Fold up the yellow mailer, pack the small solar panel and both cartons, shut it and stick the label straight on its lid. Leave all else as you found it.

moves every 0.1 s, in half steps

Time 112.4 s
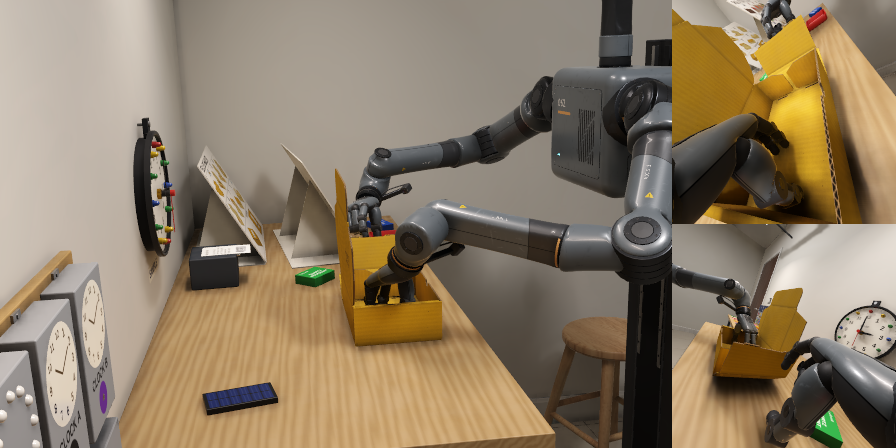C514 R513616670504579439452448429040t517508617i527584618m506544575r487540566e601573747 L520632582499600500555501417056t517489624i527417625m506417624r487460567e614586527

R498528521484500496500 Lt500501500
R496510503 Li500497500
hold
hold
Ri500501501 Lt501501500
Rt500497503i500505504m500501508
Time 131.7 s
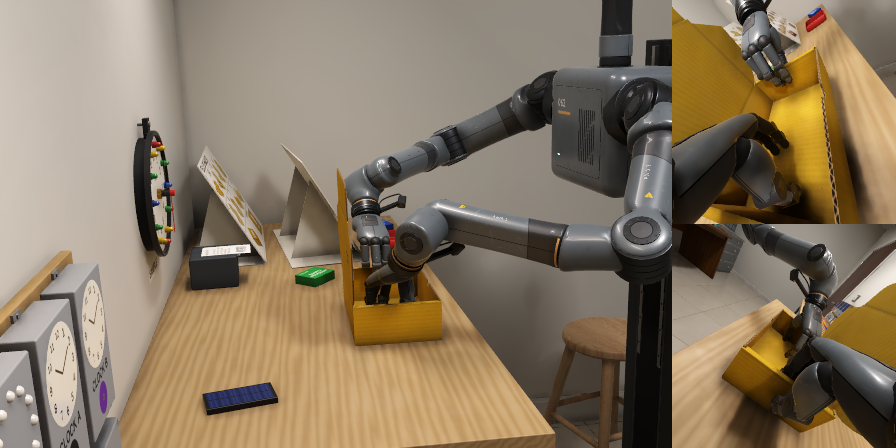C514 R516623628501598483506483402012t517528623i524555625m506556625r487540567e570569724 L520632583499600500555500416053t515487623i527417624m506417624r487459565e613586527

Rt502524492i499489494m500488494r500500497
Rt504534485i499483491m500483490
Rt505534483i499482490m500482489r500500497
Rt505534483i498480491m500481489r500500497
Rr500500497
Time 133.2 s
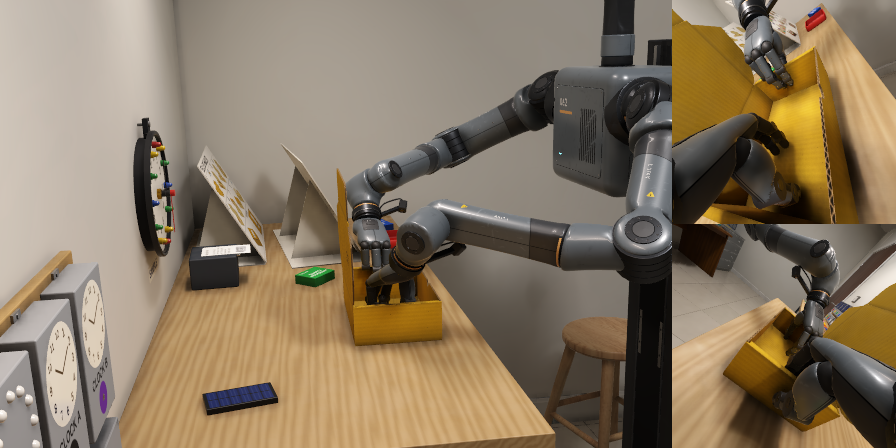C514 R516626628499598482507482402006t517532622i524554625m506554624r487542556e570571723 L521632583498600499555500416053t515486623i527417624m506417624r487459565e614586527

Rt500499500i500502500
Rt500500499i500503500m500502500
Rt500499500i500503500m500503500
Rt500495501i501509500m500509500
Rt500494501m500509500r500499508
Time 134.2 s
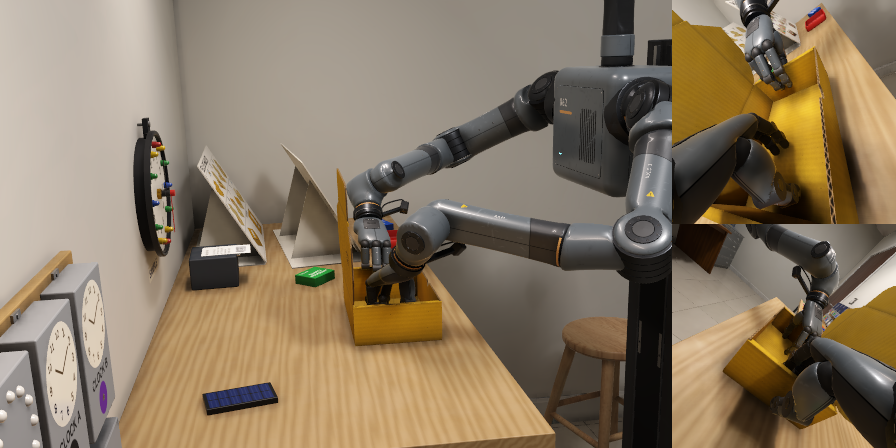C514 R516625628496598481506481402022t517527623i525566624m506565624r487539563e571571725 L521632583498600499555500416053t514487623i527418624m506417624r487459565e614586527

Rr500503512
Rr500504513
R498538495t500494500i501506500m500507500
R499532493507498488500t500488500i501511500m500512500
R501528494509498487500i501510500r500504512
R501522494510498489500
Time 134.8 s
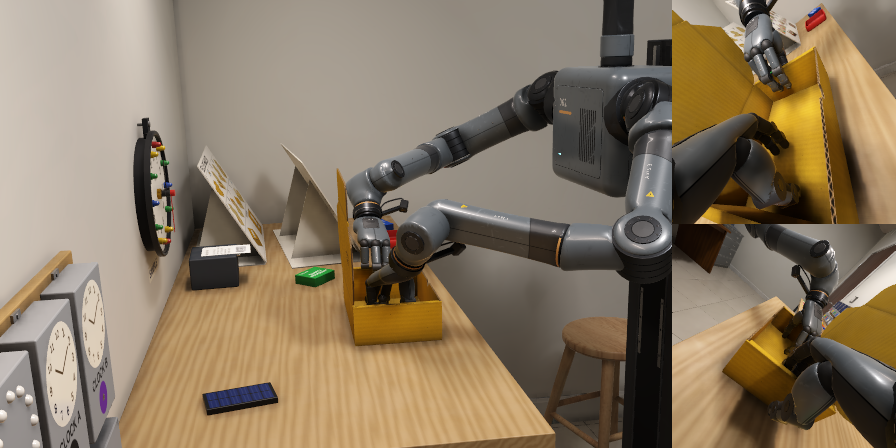C514 R516625629497598482506483402040t517519623i526575625m506576624r487540566e571570725 L521632583498600499555500416053t514487623i527418624m506417624r487459565e614586527

R502518492509498491500
R500514491509496491500
R500508491509496491500
R502504492508498493500r500502506
R502482492512498495500r500501504
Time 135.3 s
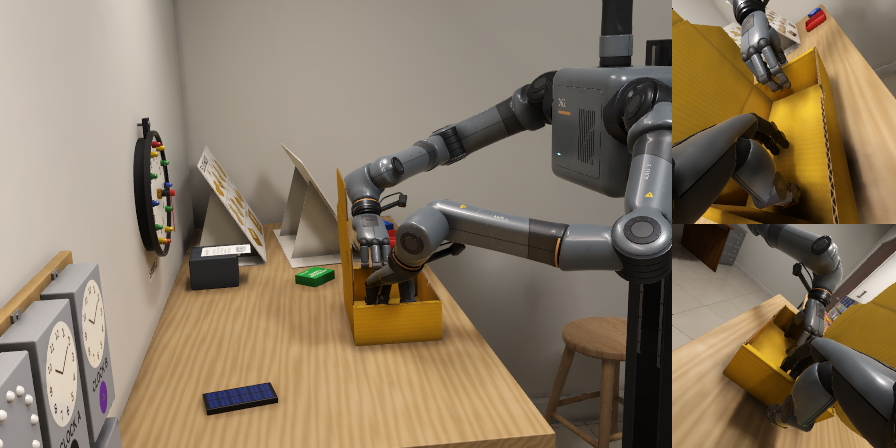C514 R516624628499599488506488401044t517516623i526577625m506577624r487542573e569568723 L520632583499600500555500416053t515487623i527418624m506417624r487459565e614586527

R499446493517498498500r500499503
R495412493516500500500t500494500i501506500m500506500r500498495
R493400492513500498500t500489500i501511500m500511500r500498493e474444493 L503526495
R490400490508500498500t500484500i501515500m500515500r500499494
R484400487t500483500i501514500m500517500r500500496
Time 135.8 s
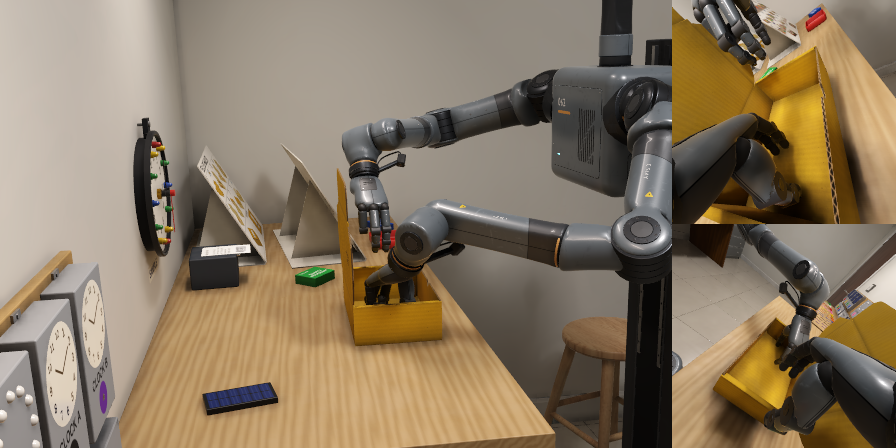C514 R516601627500600500507500400066t517506624i527588625m506588624r487540569e563556722 L520632583499600500555500416053t515487623i527418624m506417624r487459565e614586527

R482400488t500483499i502516500m500517501
R482400488500500500500t500487498i501513499m500513500
R480400487
R480402487e481454476
R472410485501500498500e480454469
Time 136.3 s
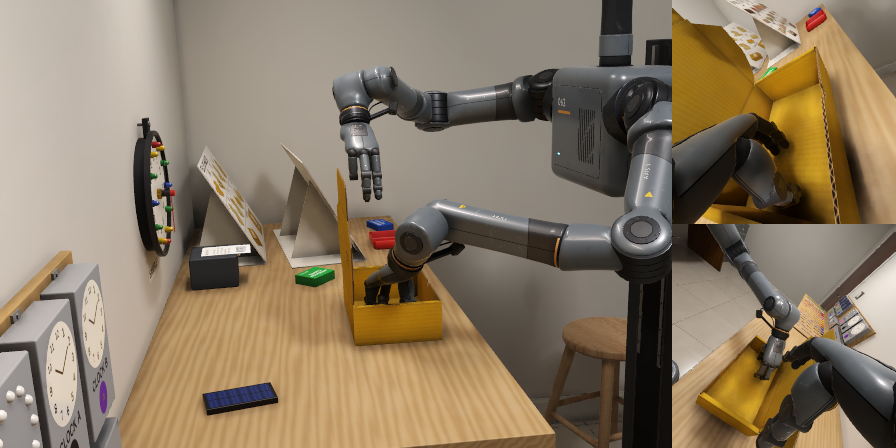C514 R512572624500600500506500400096t516487622i529605624m506606625r487540567e558545717 L520632583499600500555500416053t515487623i527418624m506417624r487459565e614586527

R457422482m500501500e478456457
R436442475502500496500 L504526493
R412464469502500496500
R424484473502500496500
R462498487
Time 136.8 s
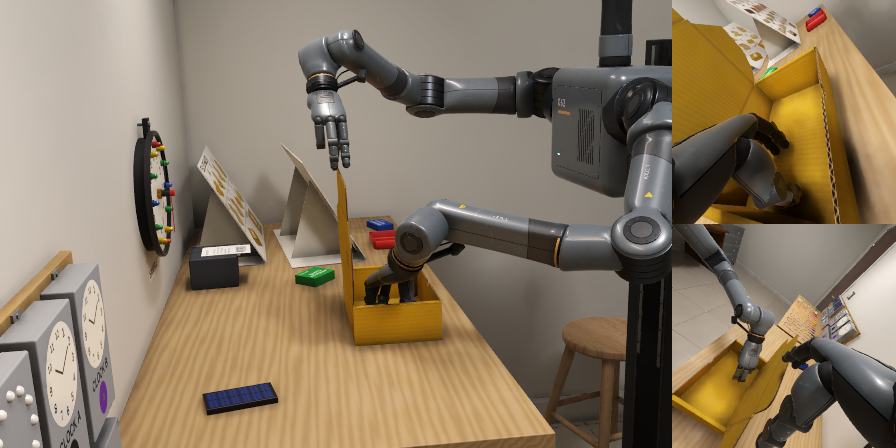C514 R496557618503600500507500400096t516487622i529605624m506607625r487540567e552535698 L520632583499600500555500416053t516487623i527418624m506417624r487459565e614586527

R488504498
hold
hold
hold
R496504495
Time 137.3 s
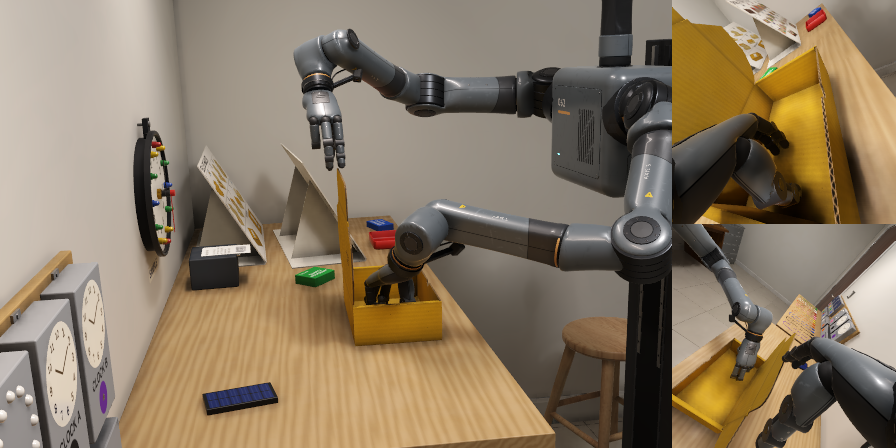C514 R495557618502600500507500400096t516487622i529605624m506607625r487540567e552535697 L520632583499600500555500416053t516487623i527418624m506417624r487459565e614586527

R496504495
hold
R496504495
hold
R495504497
hold
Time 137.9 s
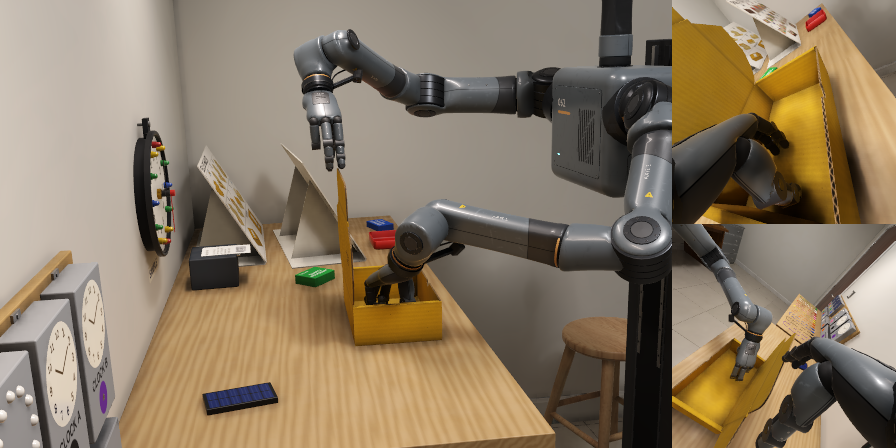C514 R495557618502600500507500400096t516487622i529605624m506607625r487540567e551535697 L520632583499600500555500416053t516487623i527418624m506417624r487459565e614586527

Re502484505
Re505468512
Re502462508
Re505462507
R499518497
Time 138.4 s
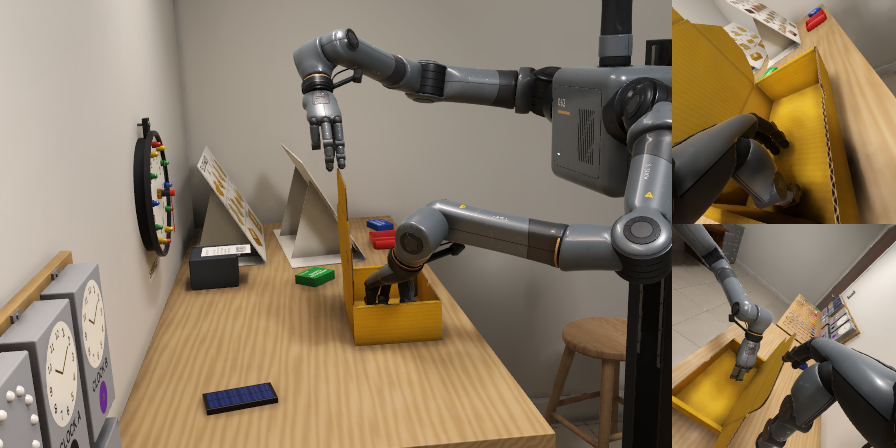C514 R495557618502600500506500400096t516487622i529605624m506607625r487540567e552527699 L520632583499600500555500416053t516487623i527417624m506417624r487459565e614586527

R504538497499502497500
R502550496
R499548497
R499552497
R496560498
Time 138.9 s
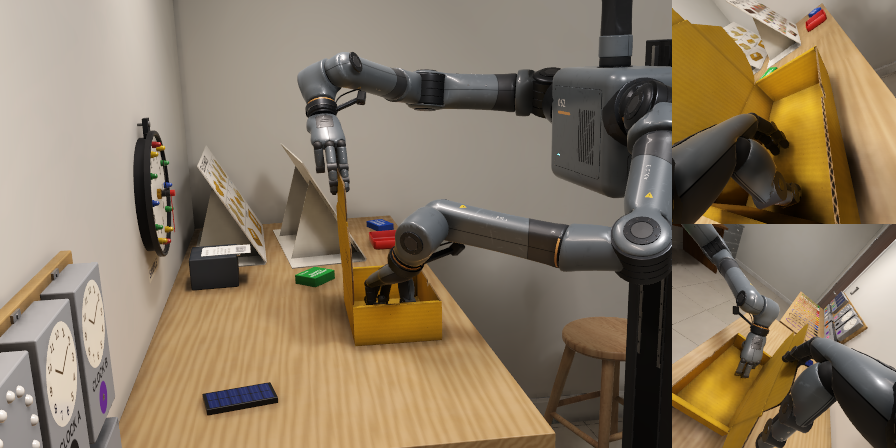C514 R496570618503600500506500400096t516487622i529605624m506607625r487540567e552532702 L520632583499600500555500416053t516487623i527417624m506417624r487459565e614586527

R498550499500500509500
R501526498499500524500e511502540
R505508498497500535500
R508504498496500537500
R505506498497500535500i500502499
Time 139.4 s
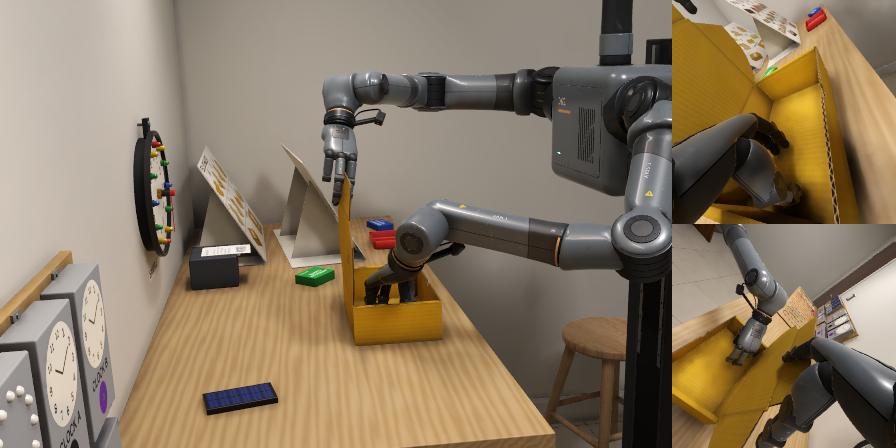C514 R497575618477597499505500400096t516487622i529605624m506607625r487540567e555534712 L520632583499600500555500416053t516487623i527417624m506417624r487459565e614586527

R502506496497498535500
R502508496498498538500
R504508497498500538500
R504510497498500538500i500503499
R502512496498500538500
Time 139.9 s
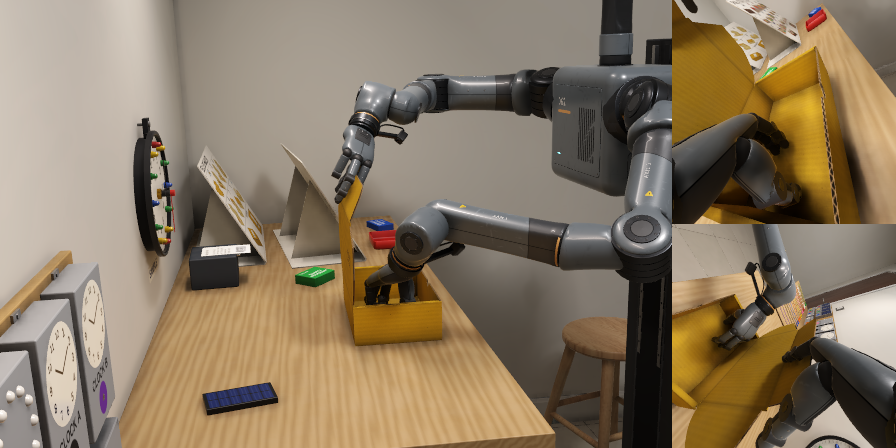C514 R498575618445584496506500400096t516487622i529605624m506607625r487540567e560535721 L520632583499600500555500416053t516487623i527418624m506417624r487459565e614586527

R501514498498500538500i500504499e513522523
R502514496498500538500
R500516496498502538500
R499516497498502538500
R499516497498502538500i500503499m500499500
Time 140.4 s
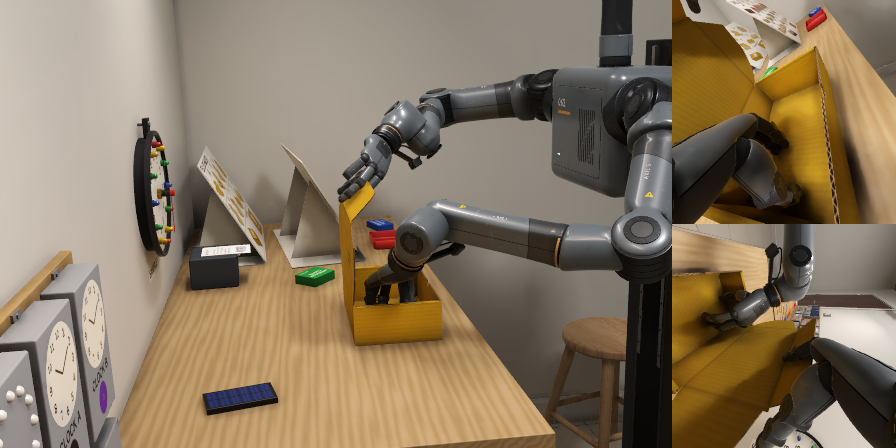C514 R499576618420560494506499400096t516487622i529606624m506608624r487540567e564545727 L520632583499600500555500416053t516487623i527418624m506417624r487459565e614586527

R497518496500502538500
R497518496500502538500i500503499
R496518498500502538500
R495518497500502538500
R494518499497502539500
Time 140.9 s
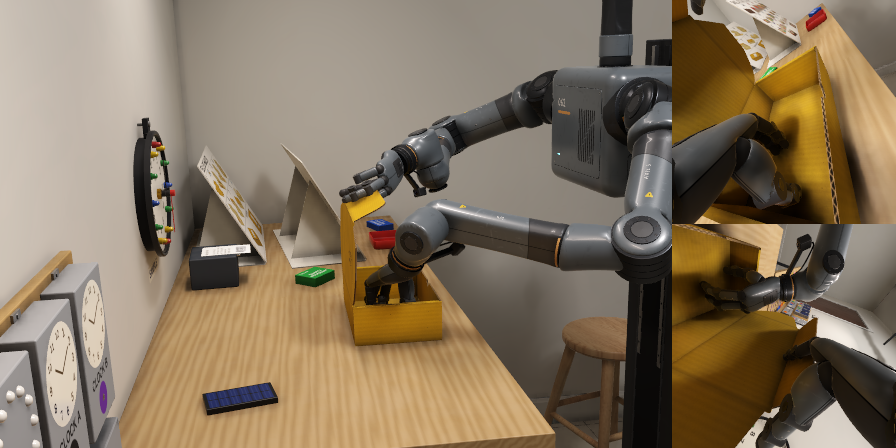C514 R500578618405529493507499400096t516487622i529608623m506607624r487540567e570564728 L520632583499600500555500416053t516487623i527418624m506417624r487459565e614586527

R494520499497502539500i500499500
R492520498500504538500e539574487
R492520498500504538500e542572481
R491522500500502538500i500498501m500500501e551578477
R491522500500504538500e555576473
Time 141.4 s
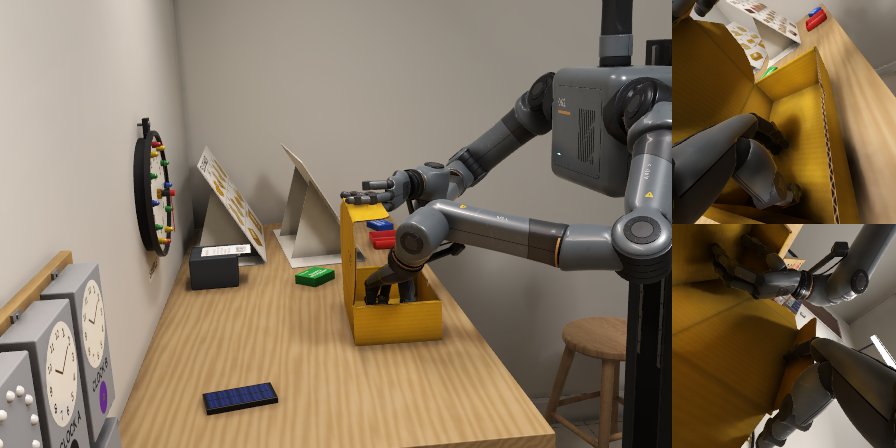C514 R501580617400494493507499400096t516487622i529608622m506606625r487540567e582584724 L520632583499600500555500417053t516487623i527417624m506417624r487459565e614586527

R489524499500504538500m500501500e547562471
R487528500501504537500i500497501e523530483
R486530501501504537500
R486526501499502536500
R487526500499502536500i500497501
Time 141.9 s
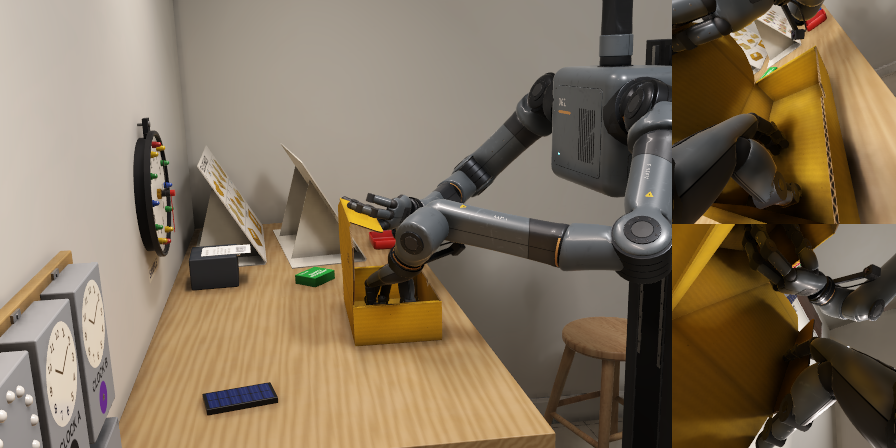C514 R501583617409460495506499400096t516487622i529607623m506607625r487540567e584589721 L520632583499600500555500417053t516487623i527417624m506417624r487459565e614586527

R491518500501502519500
R496504500504502488500m500501499
R499496502505502469500
R502490501505500462500i500501500m500502499e541534499
R500488500504500463500e533530493
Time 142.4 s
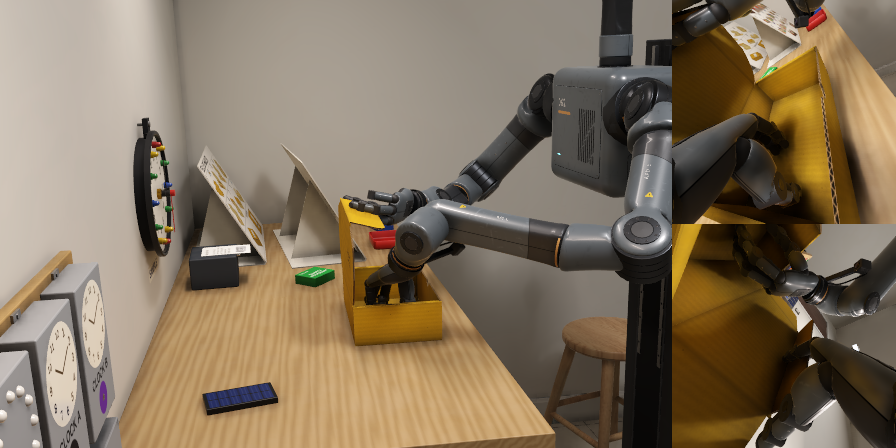C514 R502582618403476494506499400096t516487622i529606624m506608624r487540567e588592721 L520632583499600500555500417053t516487623i527417624m506417624r487459565e614586527

R499488502503500465500e510508498
R500490500503500465500e479476514
R501492498504500463500m500499500
R501492498504502463500m500499501
R500492500505502462500
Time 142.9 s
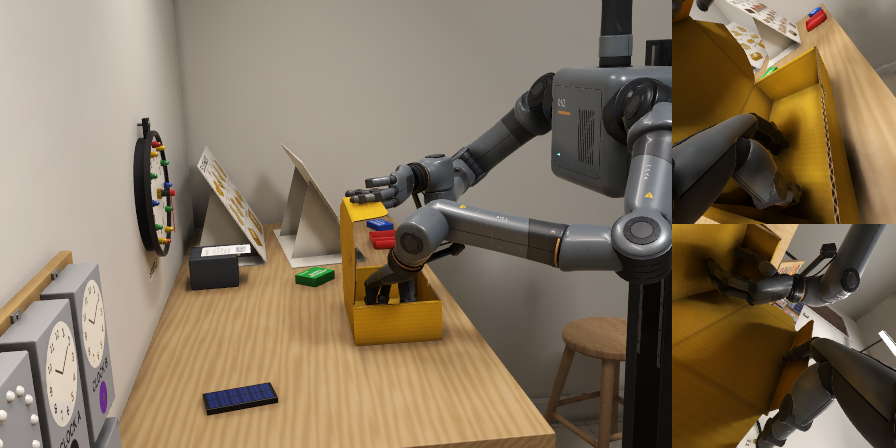C514 R504579618401510494506499400096t516487622i529606624m506608624r487540567e582584725 L520632583499600500555500416053t516487623i527417624m506417624r487459565e614586527

R501490498505500462500
R503488499503500461500m500499500
R512482499503500461500
R523474499503500461500
R537464499504500463500
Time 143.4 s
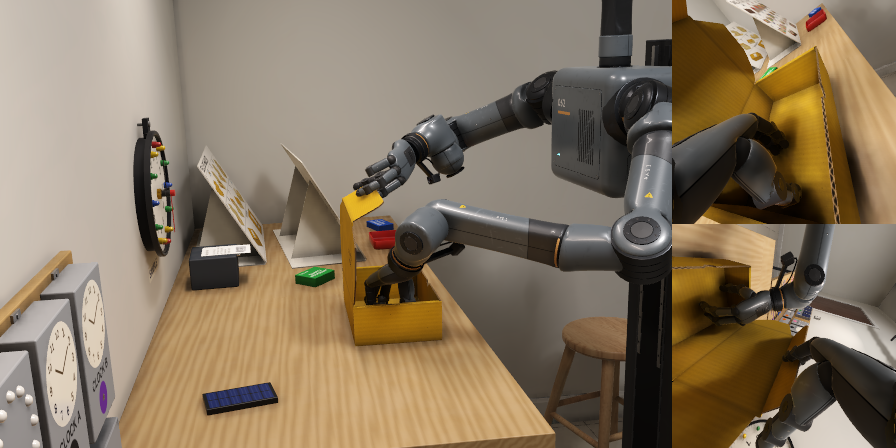C514 R509574618410544495506500400096t516487622i529606624m506607625r487540567e571564729 L520632583499600500555500416053t516487623i527417624m506417624r487459565e614586527

R551452502503500468500
R546456502501500476500
R521480500
R499498497500500496500
hold
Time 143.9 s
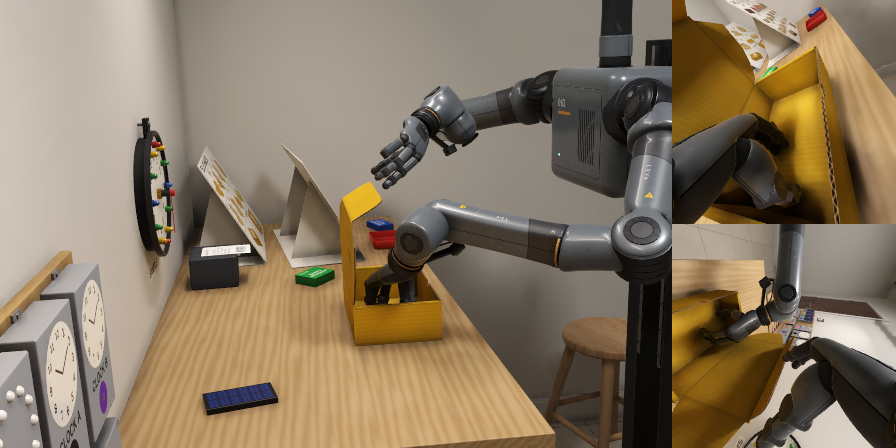C514 R517567619417556495506500400096t516487622i529606624m506607625r487540567e569554731 L520632583499600500555500416053t516487623i527418624m506417624r487459565e614586527

R495502497
R497508505496502495500
R500518521485506485500
R502524530478508477500
R504528536475508475500
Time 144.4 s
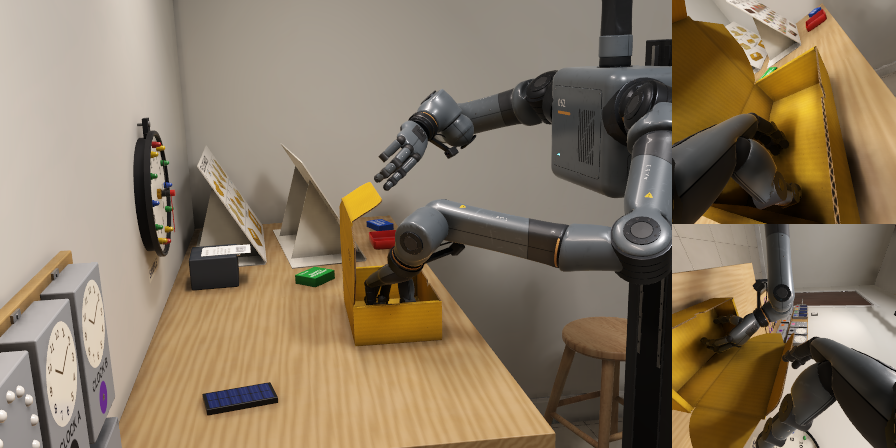C514 R519571624424564491501487401096t516487622i529606624m506607625r487540567e573556735 L520632583499600500555500416053t516487623i527417624m506417624r487459565e614586527

R504528536475508475500
R504528536475508475500
R504530536476508473500
R504530536476510473500
R502530535475510475500
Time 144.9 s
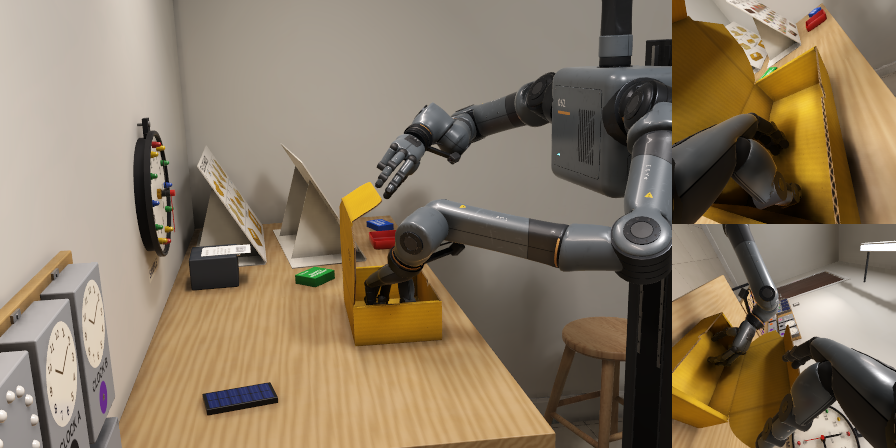C514 R522579634440577479487464407096t516487622i529606624m506607625r487540567e588558746 L520632583499600500555500416053t516487623i527417624m506417624r487459565e614586527

R502530535475508475500
R502530535476508476500
R502530535476508476500
R500530534476510473500
R498530533476510473500
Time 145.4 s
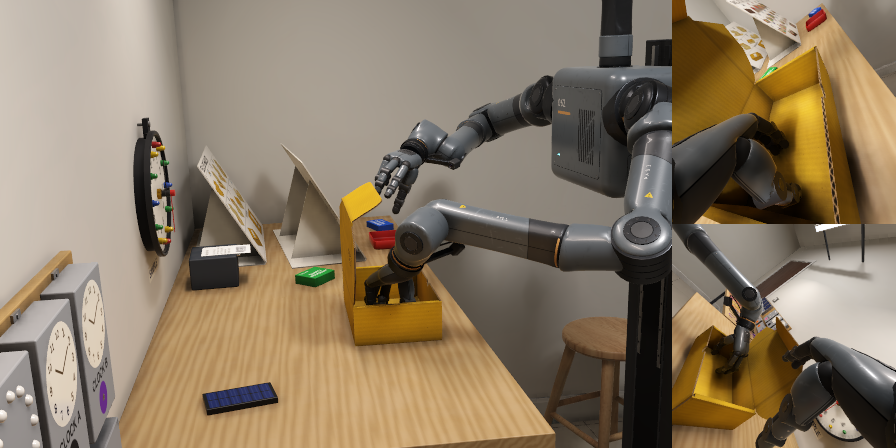C514 R524587644456582464469448420096t516487622i529606624m506607625r487540567e601559753 L520632583499600500555500416053t516487623i527417624m506417624r487459565e614586527

R494530528477508474500
R490526524477510474500
R488522518480512474500
R488520514483514473500
R487518511484516471500
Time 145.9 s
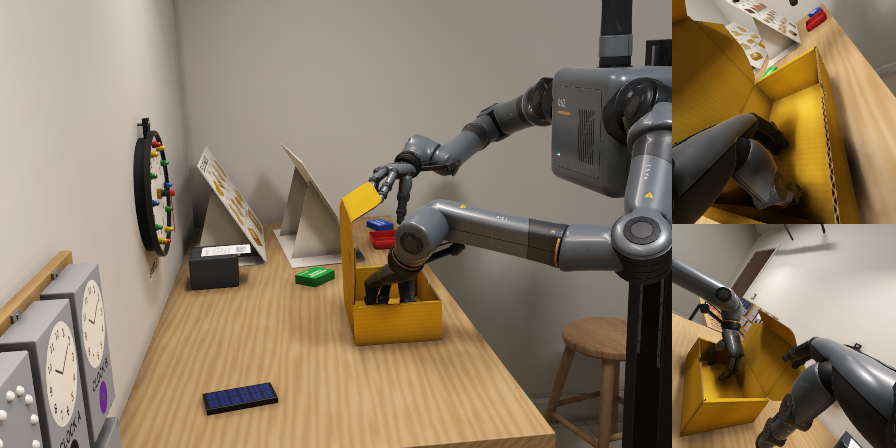C514 R523593649472583451447444436096t516487622i529606624m506607625r487540567e607559755 L520632583499600500555500416053t516487623i527417624m506417624r487459565e614586527

R486518509485516469500
R485518508486514470500
R485518508485514472500
R485516508485514472500
R483518507485516472500
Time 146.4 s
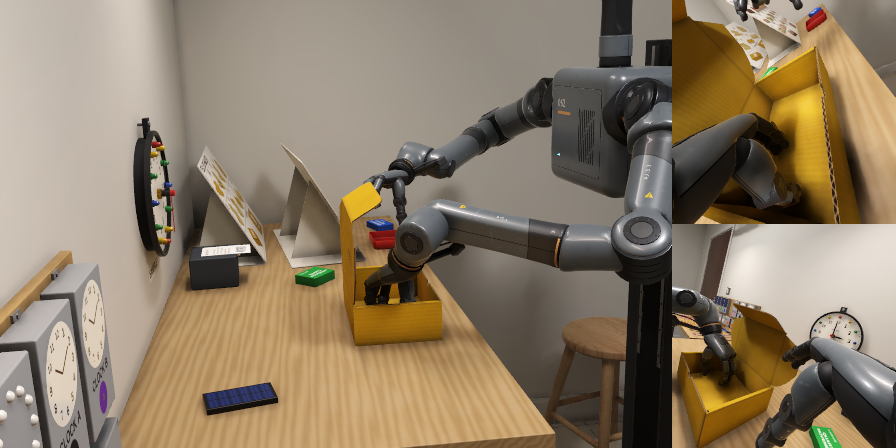C514 R521597652487580442425454453096t516487622i529606624m506607625r487540567e608562754 L520632583499600500555500416053t516487623i527417624m506417624r487459565e614586527

R481516506484516471500
R481516506485514469500
R481516506486514470500
R482516504485516472500
R480516503485516472500
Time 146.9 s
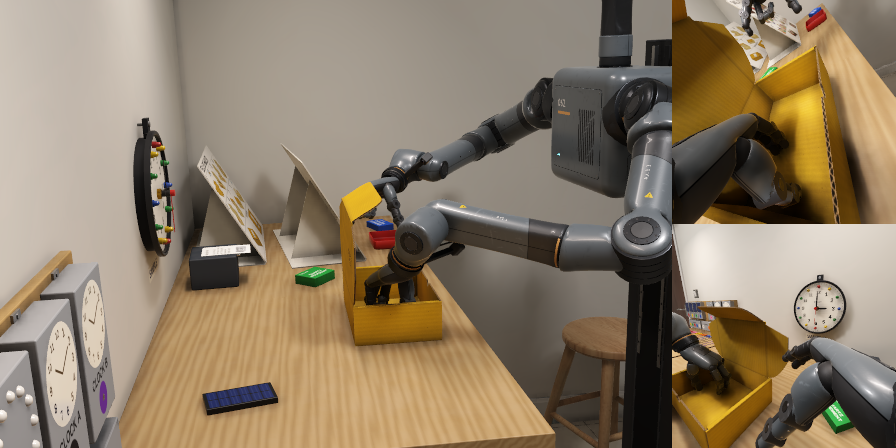C514 R517600654499572431408471472096t516487622i529606624m506607625r487540567e607566752 L520632583499600500555500416053t516487623i527417624m506417624r487459565e614586527

R480516503485514472500
R475514500484514471500
R463514496484516471500
R450512487487518473500
R442510474488518476500
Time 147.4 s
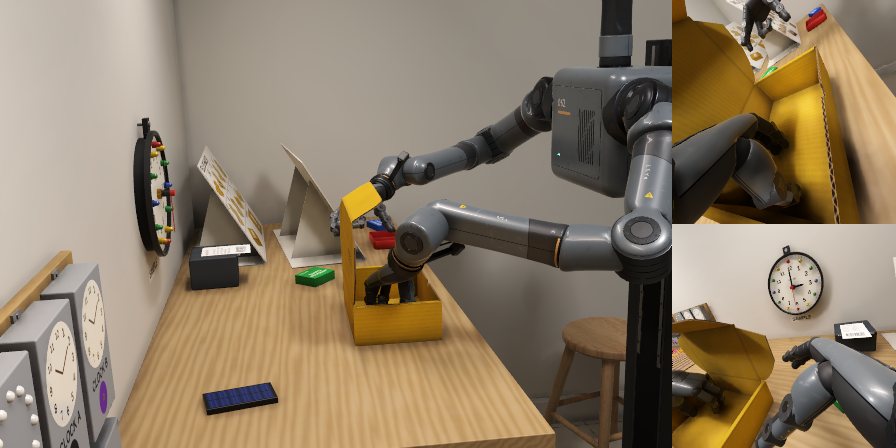C514 R508603652505560420401494489096t516487622i529606624m506607625r487540567e603573748 L520632583499600500555500416053t516487623i527418624m506417624r487459565e614586527

R451508451490514481500e460548452
R477514424
R497516424
R502510458
hold
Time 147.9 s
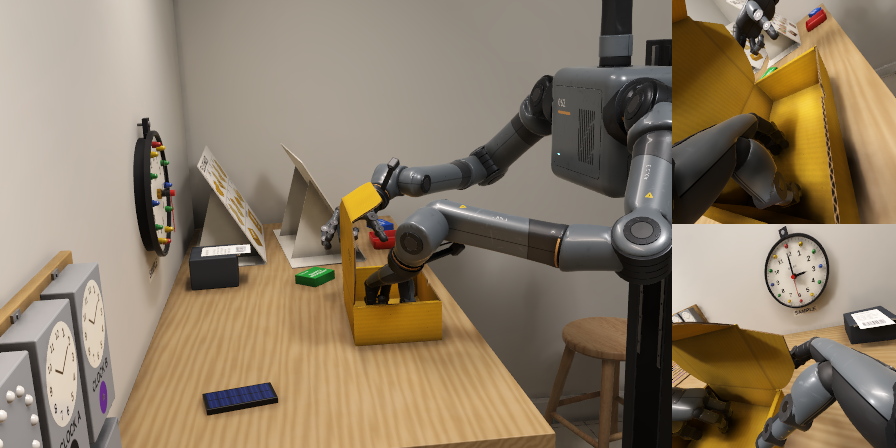C514 R504605638505557418400500494096t516487622i529606624m506607625r487540567e596585736 L520632583499600500555500416053t516487623i527417624m506417624r487459565e614586527

hold
R496502498
hold
hold
R496502500
hold
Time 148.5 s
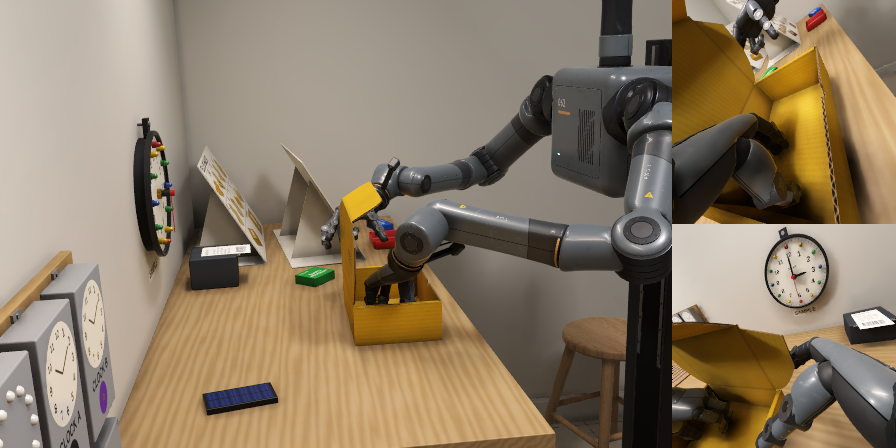C514 R504605638505557418400499494096t516487622i529606624m506607625r487540567e596585736 L520632583499600500555500416053t516487623i527418624m506417624r487459565e614586527

hold
hold
R526506502
R553508508
R563506502
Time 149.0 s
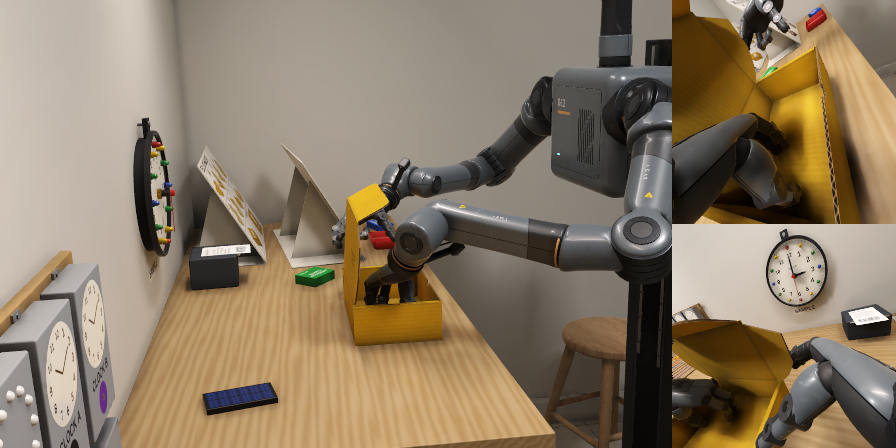C514 R512606640504557418400499494096t516487622i529607623m506607625r487540567e602586738 L520632583499600500555500416053t516487623i527418624m506417624r487459565e614586527

R561502487
R549496467
R535492451
R518490437
R496490430i500496502
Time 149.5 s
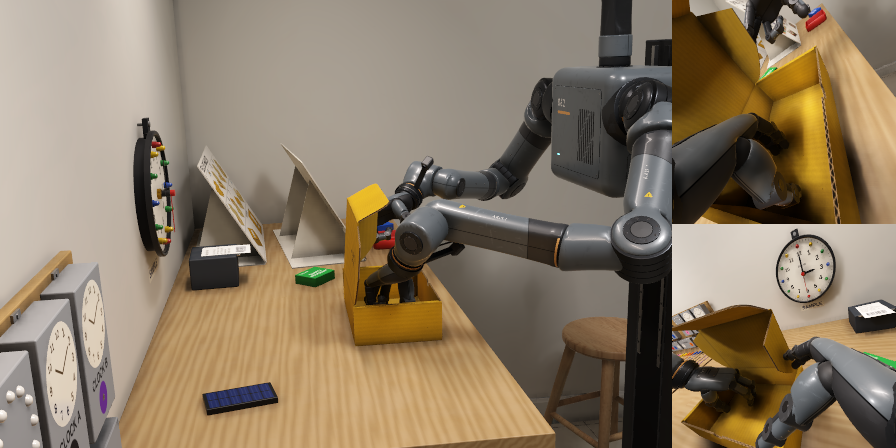C514 R522605630504558418400500495096t516487622i529609622m506607625r487540567e609594733 L520632583499600500555500416053t516488623i527418624m506417624r487459565e614586527

R477492431i499495502
R463494437500498500500e447512454
R447498450e442500460
R443500463
R461502479i500502499
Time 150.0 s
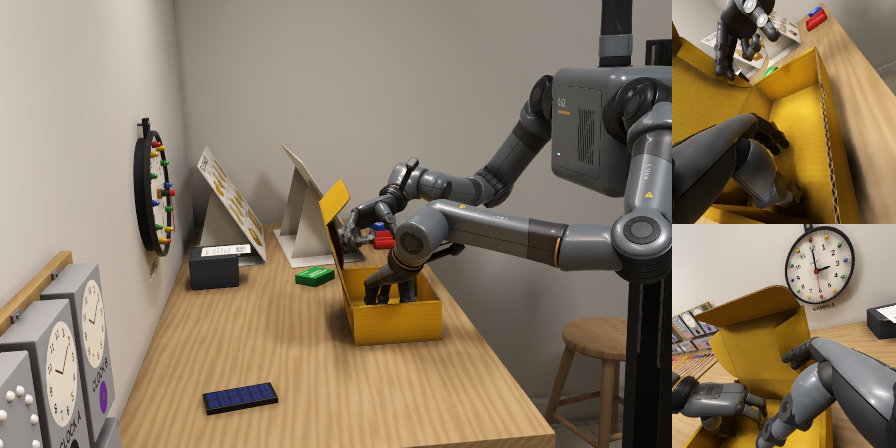C514 R512603617504557418400500494096t516487622i529604624m506605625r487540567e596597721 L520632583499600500555500417053t516487623i527418624m506417624r487459565e614586527

Ri500502499
Rm500503499
Ri500504499m500504499
hold
Rm500505499
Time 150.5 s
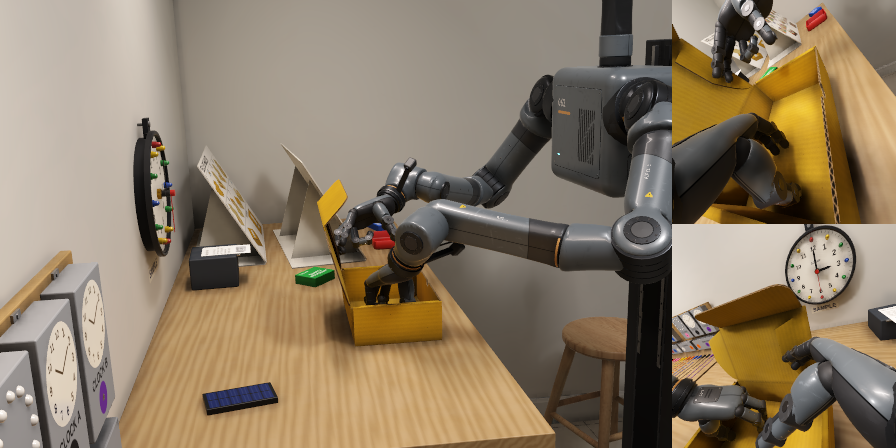C514 R511603616504557418400500494096t516487622i529605624m506604625r487540567e595596720 L520632582499600500555500417053t516487623i527417624m506417624r487459565e614586527

hold
Rm500506499
Rm500506499
hold
Rm500506498
R499502502
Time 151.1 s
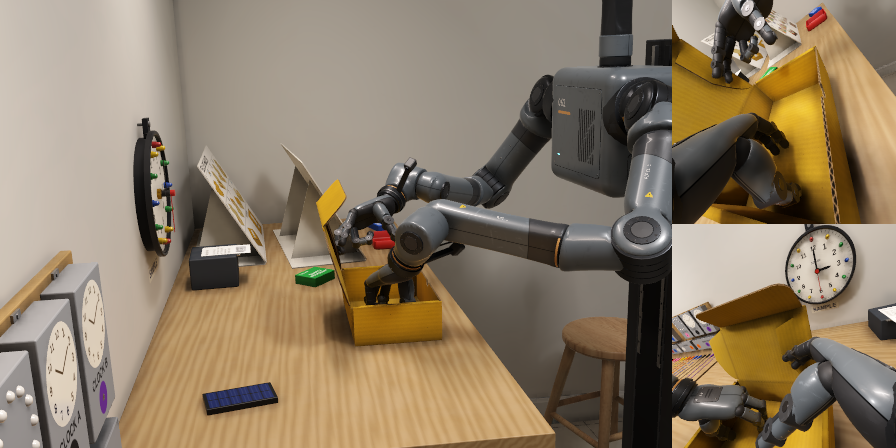C514 R511603616504557418400500494096t516487622i529606623m506607625r487540567e595597720 L520632582499600500555500417053t516487623i527417624m506417624r487459565e614586527

R525502513
R552504530
R556504548
R542502561m500498501
R516504567m500496501
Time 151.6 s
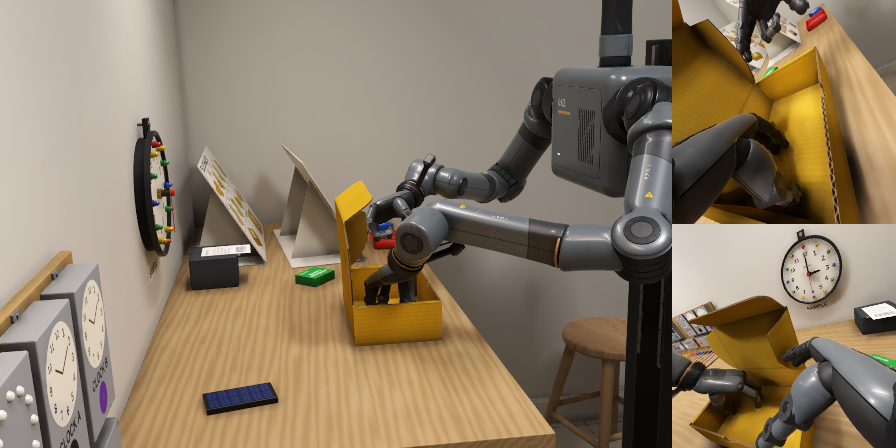C514 R523603628504557418400499494096t516487622i529606624m506610624r487540567e607595730 L520632583499600500555500417053t516487623i527417624m506417624r487459565e614586527

R492504566
R487502541
hold
R496502498
hold
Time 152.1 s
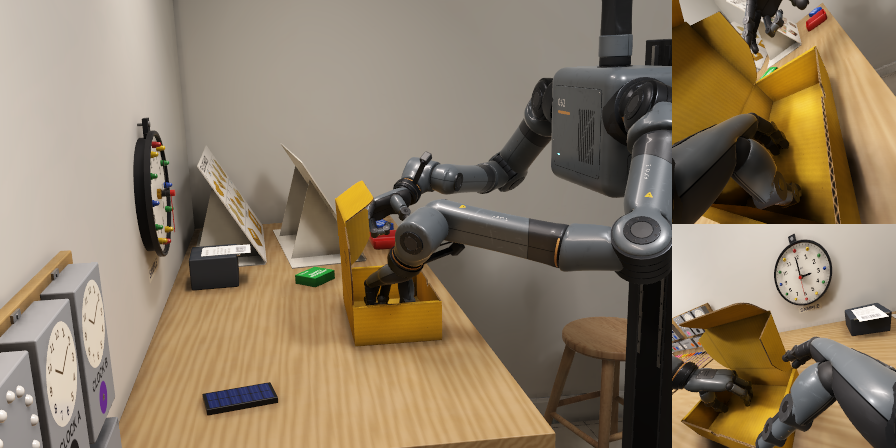C514 R522603636505557418400500494096t516487622i529606623m506608624r487540567e609590738 L520632583499600500555500417053t516487623i527417624m506417624r487459565e614586527

hold
L506482501501496498500i500499500
R502504501502500501500t500503501i499494501m500496500 L509440505501492498500t501506501i500495501m500496501
R535502512512494507500t500508502i499488501m500491500 L509408509504488502500t501515500i501486501m500486501r500500501
R567502520522490514500t500512502i499486501m500487501 L518408509506484501500t501522498i502480499m500479500
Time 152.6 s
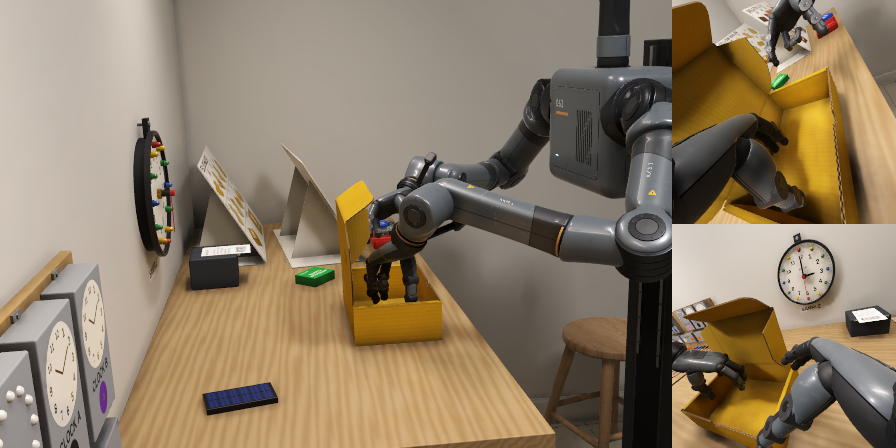C514 R527604637505563422400497491090t517492623i528596625m506601624r487540567e611588740 L522619584500600501561501421075t517498624i528407626m506408625r487459566e615584525

R556502509527486517500t500511501i499488500m500487500 L523428494516482500500t500519498i501486499m500482500r500500501
R529502493528482515500t500511500i499490500m500488500e477470517 L522448475528482499500i501492498m500490499
R509502478528480515500t500510500i500496500m500490500 L520468454533484497500i500497499
R503502472528480515500t500508500i500497500m500495500 L519478438531484496500
R504500471529480513500t500503500i500498500m500497500 L522488428531484496500m500499500
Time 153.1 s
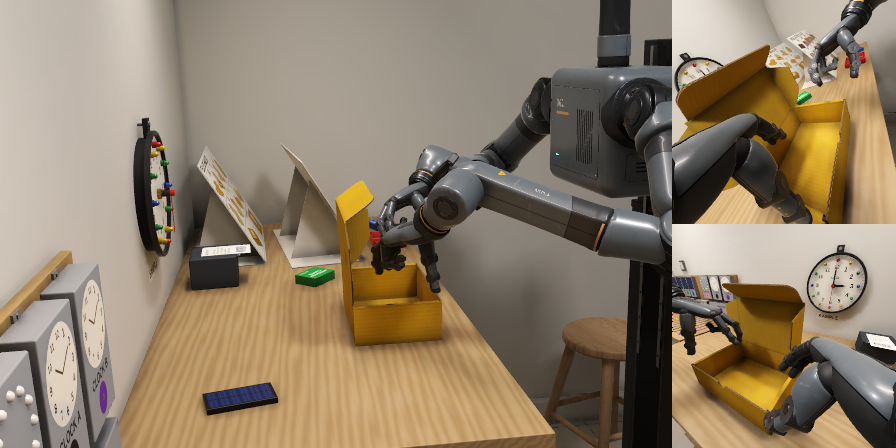C514 R533605634506582443405487472060t517508624i527585625m506585625r487540567e607582743 L528607574499596527573519435096t517513622i529398625m506393624r487459566e627583520

R504498471527482512500t500499500i500501500m500499500 L524496420532484495500
R501500469526482514500t500505500i500497500m500496500r500500499 L521502414532484495500
R499502468528480515500t500500499i500499500m500499500r500499500 L519504413532484495500
R495502463529480513500t500503500i500497500m500497500r500500499 L510502422531482494500
R491504457527480512500t500499500i500501500m500501500r500500501 L500498432530482491500
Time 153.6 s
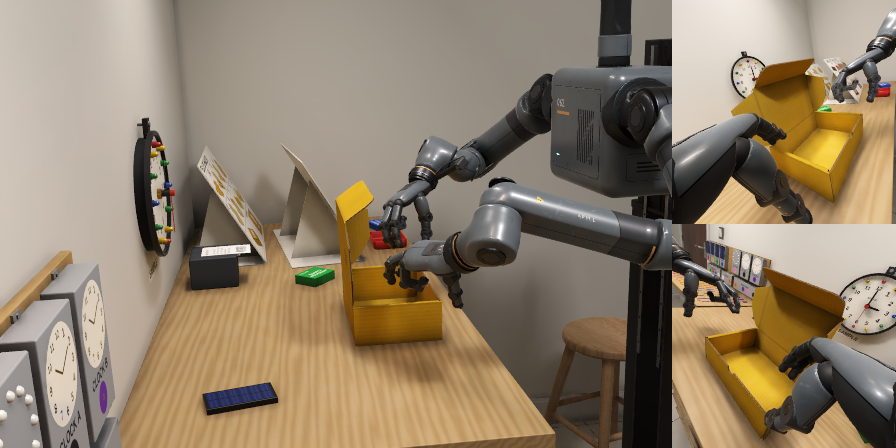C514 R532605626503595468414486451056t517510624i527582625m506582625r487540566e591580736 L532606552497584555584532456096t517513622i529398625m506393625r487459566e641585520

R485508442527478510500i500501500r500500501 L490498450525482486500
R477510429526476507500r500500501 L484496466521478482500
R471510423524474506500 L477494474517476480500
R470514425524474506500r500500499 L474492477517478480500
R473522431524478506500 L472492481519478481500
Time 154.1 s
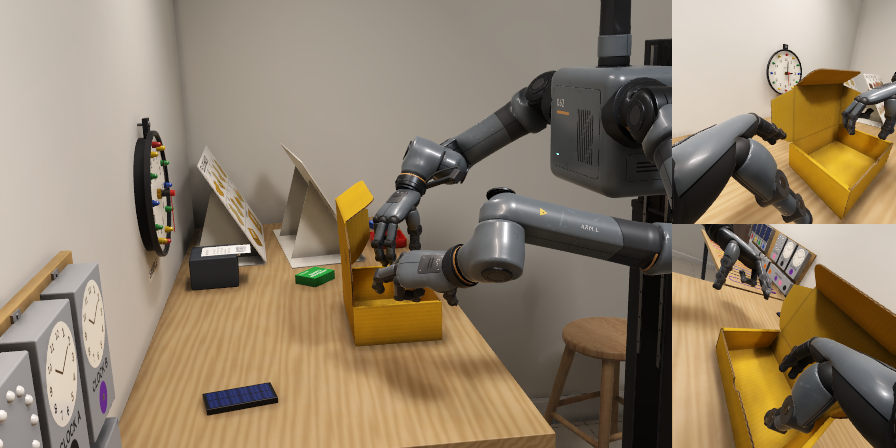C514 R525609608502600493429496430057t517510624i527584625m506583625r487540567e570577716 L527604544497572570595523480096t517513622i529398625m506393625r487459566e639585520

R478534443520482504500 L469494486519476481500
R487560466512488504500 L460494490517476480500
R493584487 L450492496518478478500
R498592499e519532494 L441494514517480477500
R501588503e520528497 L440500532515482481500
